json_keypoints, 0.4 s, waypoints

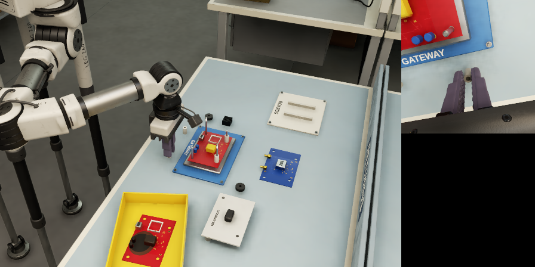R 618 -2 35, 0 0 -100, 28 -96 0, 11. Base. Camera 1214 -689 837, -45 63 -63, 81 59 1
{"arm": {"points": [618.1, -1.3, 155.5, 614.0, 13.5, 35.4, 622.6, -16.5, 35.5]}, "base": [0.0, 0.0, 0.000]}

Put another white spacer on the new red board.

{"arm": {"points": [664.9, 16.8, 206.3, 661.3, 30.1, 86.3, 669.1, 3.0, 86.4]}, "base": [-0.1, -0.1, 0.000]}
